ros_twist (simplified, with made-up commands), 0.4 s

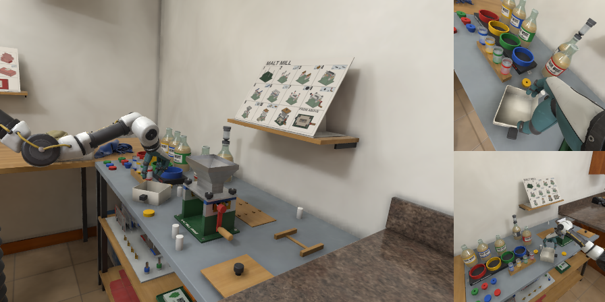R 594 -340 114, -8 17 -98, 97 24 -4, 63, tips 15 6 124, 24 83 125, 6 85 125, -10 40 66, -21 39 60. Base. Camera -49 -1251 471, 75 62 -22, 65 -76 8

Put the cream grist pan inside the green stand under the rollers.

twist: {linear: {x: -0.049, y: -0.025, z: -0.036}, angular: {x: 0.07, y: 0.10, z: -1.06}}
gripper: {position: 0.040}
thumb: {thumb_x: 0.000, thumb_y: 0.023, thumb_z: 0.000}
index: {index_x: 0.001, index_y: -0.012, index_z: 0.000}
middle: {middle_x: 0.000, middle_y: -0.016, middle_z: 0.000}
ring: {ring_x: 0.000, ring_y: 0.000, ring_z: 0.000}
little: {little_x: 0.000, little_y: 0.000, little_z: 0.000}
cmd_vel: {linear: {x: 0.000, y: 0.000}, angular: {z: 0.000}}
